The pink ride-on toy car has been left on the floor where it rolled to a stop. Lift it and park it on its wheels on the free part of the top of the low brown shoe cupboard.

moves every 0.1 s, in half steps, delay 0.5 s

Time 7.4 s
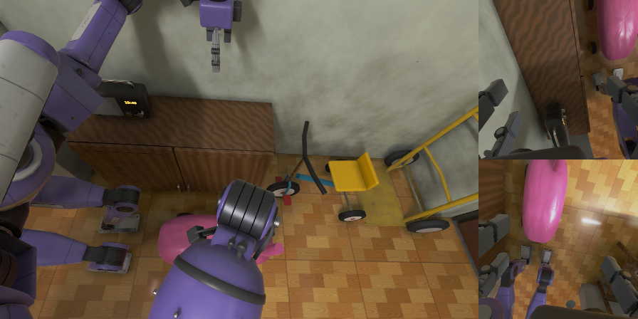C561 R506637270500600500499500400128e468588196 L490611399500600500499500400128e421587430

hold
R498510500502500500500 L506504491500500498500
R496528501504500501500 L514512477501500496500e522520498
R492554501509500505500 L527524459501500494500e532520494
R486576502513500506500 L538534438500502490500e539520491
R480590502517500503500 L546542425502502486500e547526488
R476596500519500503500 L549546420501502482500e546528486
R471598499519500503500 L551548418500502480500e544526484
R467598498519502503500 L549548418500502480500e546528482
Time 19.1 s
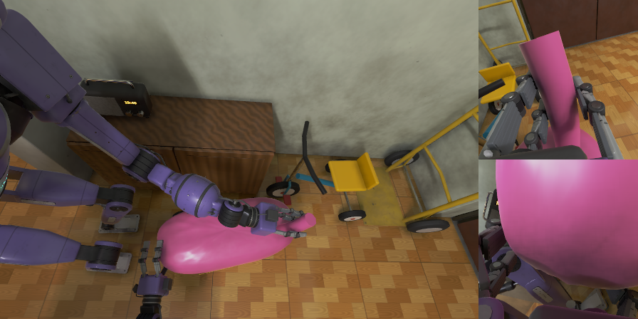C561 R439739280500511599527596490111e413658192 L564688291596527492492498400043e429672335

R498456500e492460501 L498456500e500456498
R498458500e494460503 L498456498e500454498
R498458498e494460503 L498456498e499454496
R498456498e492460501 L498456500e500456498
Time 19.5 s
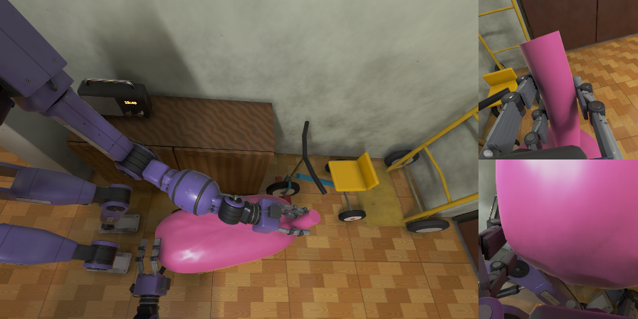C561 R439730280500511599528596490111e411649193 L564679291596527491492498400043e428661332

R500452498e491458497 L498452500e500456498
R500454500e494460499 L498454498e500456498
R500456500e494460499 L500454498e499456496
R498458500e494462499 L498456500508504499500e499458496
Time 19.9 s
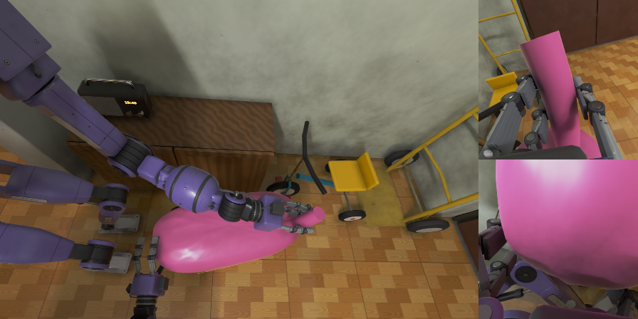C561 R439722280500511599527596490111e410641194 L564671291596527491492498400043e427652331

R498454500e493460497 L498452500510504498500e497458496
R498454498e493460497 L498454498e499456496
R498458498e492462501 L498456498e499456496
R498466498e493466507 L498466500e497456494
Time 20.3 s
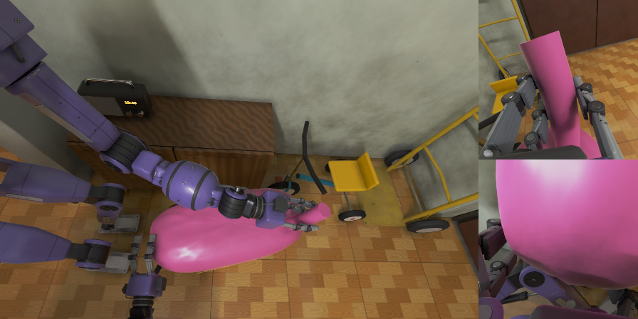C561 R439713280500511599527596490111e409632195 L564662291596527491492498400043e427642329

R496472501e494474509 L498474500e497462492
R496480501e494484503 L496482499e499476492
R496490499500500500500e493494497 L496490499510504498500
L498494500
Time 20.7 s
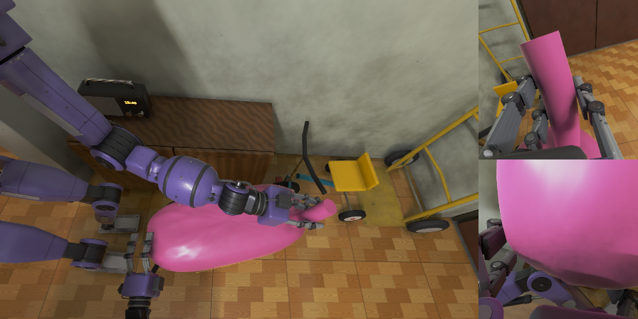C561 R439704280500511599527596490111e408624195 L564653291596527491491499400043e426632326

hold
hold
hold
R500476502 L500474498
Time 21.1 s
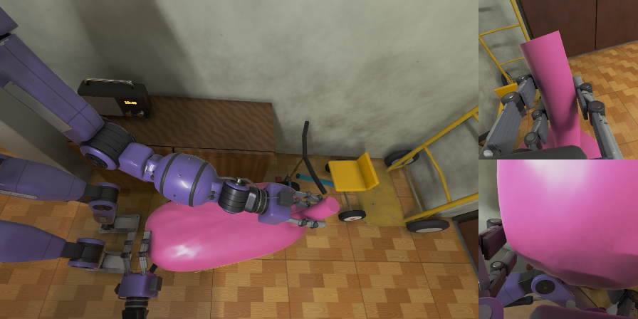C561 R439700280500511599527596490111e406619197 L564650291596527491491499400043e425625323

R501456504 L502452498
R503430506499504496500 L501424496510506498500
R500412510500506498500 L501408496510508498500
R502398520502506498500 L502396498508510497500
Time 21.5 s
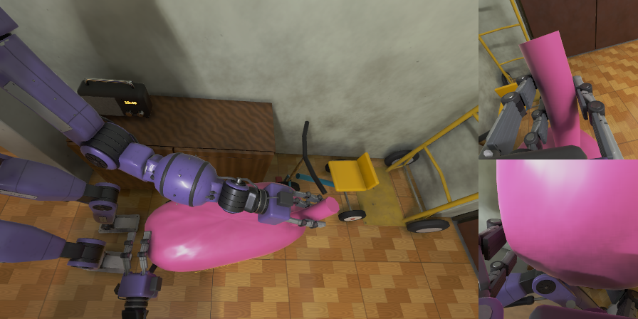C561 R439700280500511599526596490111e406619197 L564650291596527491491500400043e425625324

R502396532502504498500 L503396508508510497500
R500404549502504498500 L503404526508510497500
R499414565502506498500 L501412540509510494500
R498430582502506500500 L500430557509510494500
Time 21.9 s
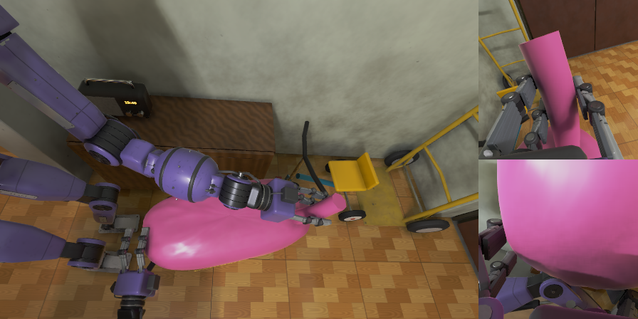C561 R439693281501511599527596489111e405614190 L564642291596528491490500400043e426625326

R496444590504504499500 L498442567509508494500e514494579
R495456596504504497500 L495458578509508494500e507496586
R493466601502504498500 L494466582507508495500e501494589
R492472605502504498500 L495472588507508495500e498492590
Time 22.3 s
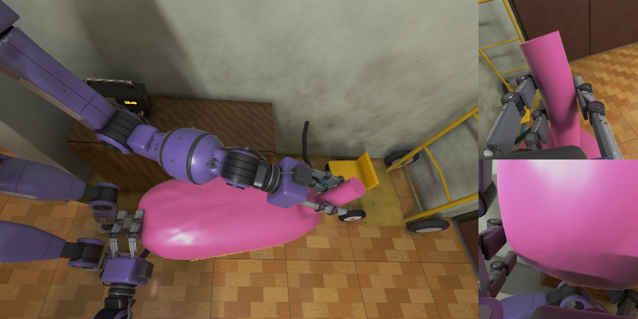C561 R439670290506512599526596487111e404603180 L565620293595529485485499401043e431623334

R492476605 L494476590e494490590
R492480605500502498500 L492480593509506494500e490486593
R492484605500504498500 L492482593509506494500e488482592
R490486605502504498500 L492486593507506495500e483480590
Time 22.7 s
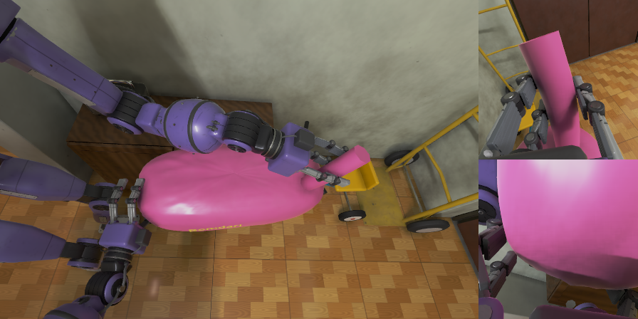C561 R439661310510511599526596487111e405606183 L564610308594529481481500402043e433622349

R490488603502504498500 L490488591507506495500e481476589
R490490605500504498500 L490488593507506495500e479472589
R490490605500504498500 L490488593509506494500e477466587
R488492606 L490492591510508496500e475462586
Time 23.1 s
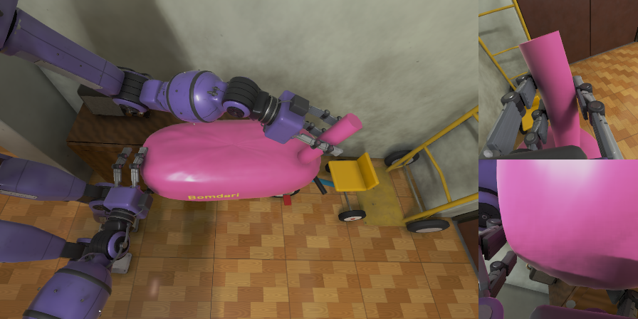C561 R438657330512511599525596486111e407617195 L563607324593529479478500402043e432621366

R488492606502504498500 L489492589e474458584
R488496606500504498500 L487496590510506496500e474452582
R488496606500504498500 L487496590510508496500e473446580
R488498606 L488498592e475440576
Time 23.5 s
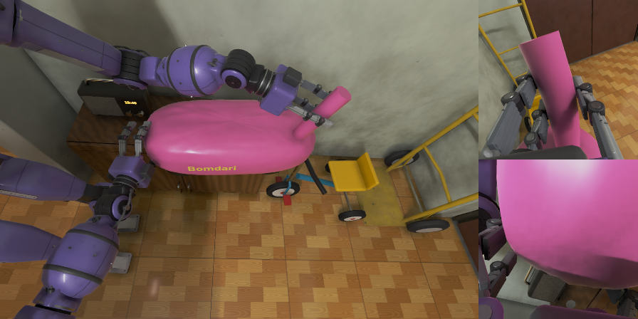C561 R436657355516511598525596485111e407628213 L561606346593528476475499403043e428617384

R487506602500502498500 L488506592510506496500e474438572
R489514585500502498500 L490514581e480444558
R489522565 L491524565e487456541
R492526536 L494526536e492474522
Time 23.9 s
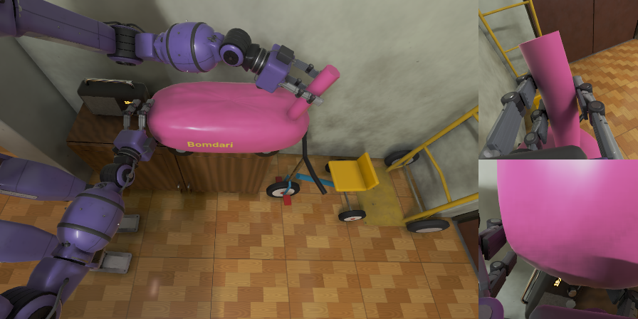C561 R434657378519511598524596484111e405635234 L559607365592528473472499404043e422609400

R495522515 L496520513e497488509
R496516503 L496516501e500496502
R494510501 L496512499508502499500e502496502
R496508501 L498508498e502496502
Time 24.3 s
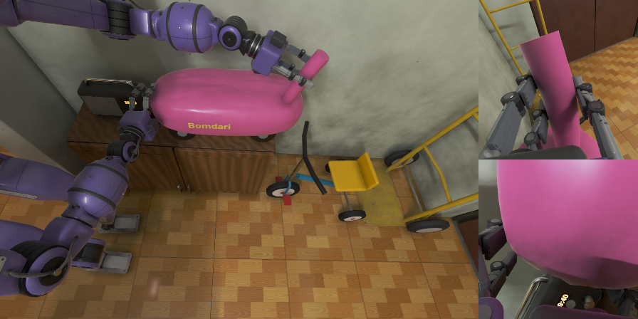C561 R433660396520511597524596484111e401637255 L557610381592527471470500405043e417598413

R496506501 L498504498e502496502
R498506498 L496500499e501496504
Le499496504
R500506498
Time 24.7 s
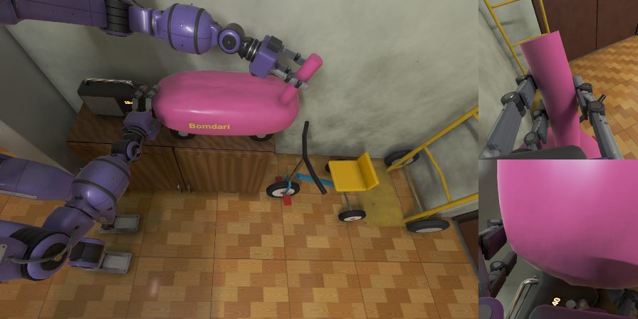C561 R432667401520511597524596484111e399637263 L557617386592527471470500405043e416596415

hold
R500502498500500500518 L500500498504502497540
L500500498504502497540
L498500498504502497540
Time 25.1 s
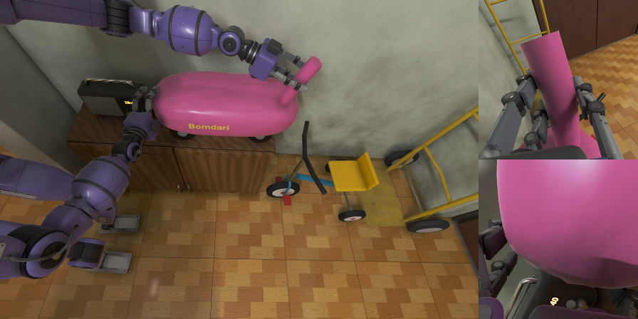C561 R432668402520510597525596485110e398636264 L557619386592528472471499404043e416597415

L498500498504502497540
L498500498504502497540
L498502498502502500540
L498502498502500500528
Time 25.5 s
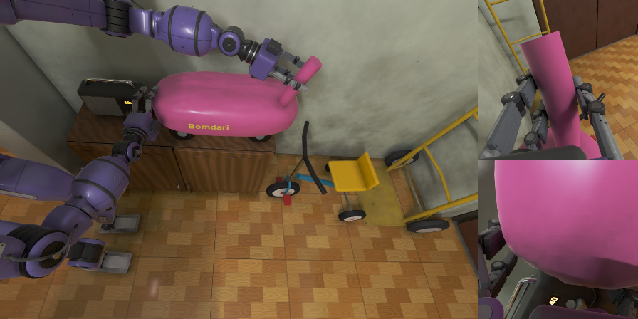C561 R432668402520510597525596485110e398636264 L557619386592528472471499404043e416597415

L500502498
hold
hold
L498500502
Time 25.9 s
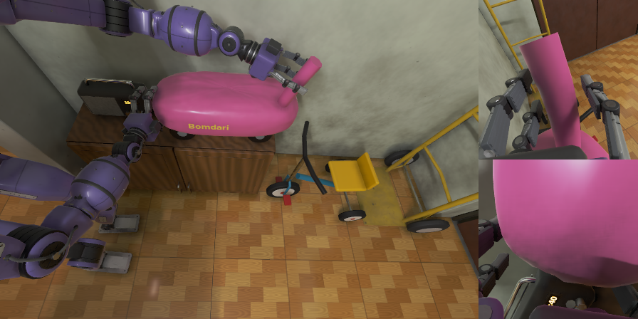C561 R432669401520510597525596485128e398636264 L556618386592527471470501405078e416596415

R495498493 L493494505
R488498480 L483486509
R481496463 L470474515
R475496450 L459462519
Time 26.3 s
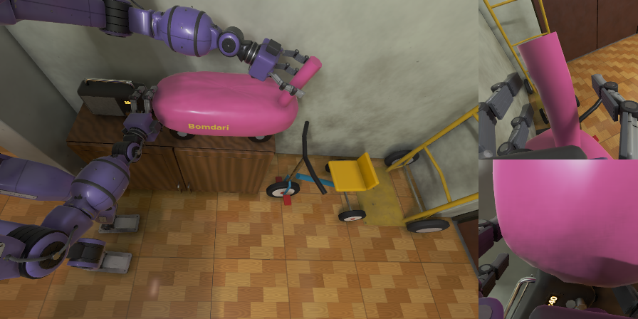C561 R432669401520510597525596485128e398636264 L556618386592527472470501405096e416597415

R469494440 L450454525
R467492437 L446452528
R469492440 L450456525
R473494450 L459462521
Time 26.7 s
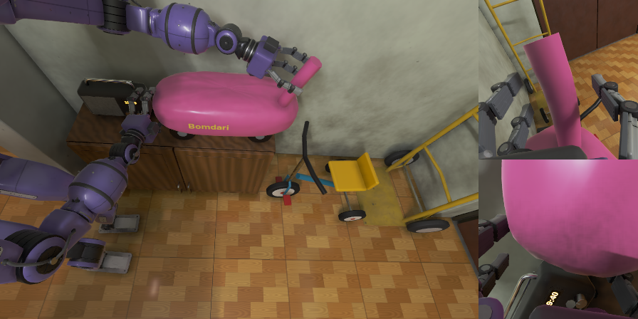C561 R430668398520511597525596484128e397637261 L554617388592527472470501405096e414596416

R482498465 L472474515
R488498480 L483484509
R496498490 L492492503
hold
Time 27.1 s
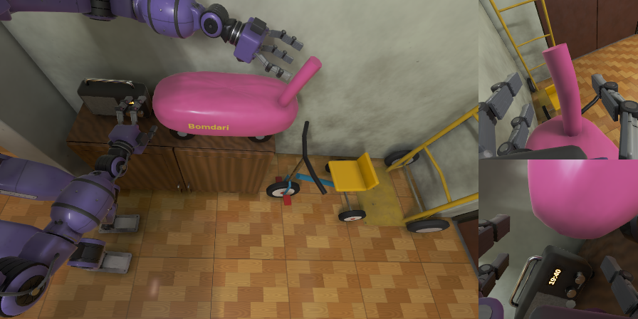C561 R423667385521511597525596484128e392639248 L543607393592527472470502404096e404591424

R500500500 L500500500
hold
hold
hold
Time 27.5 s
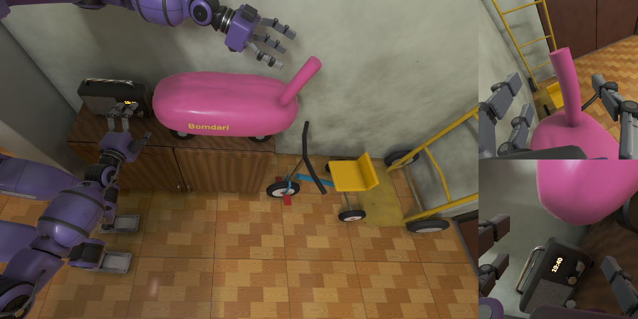C561 R420666378520511597525596484128e388639239 L537602396592527472470501405096e397586428

hold
L500502500
hold
hold
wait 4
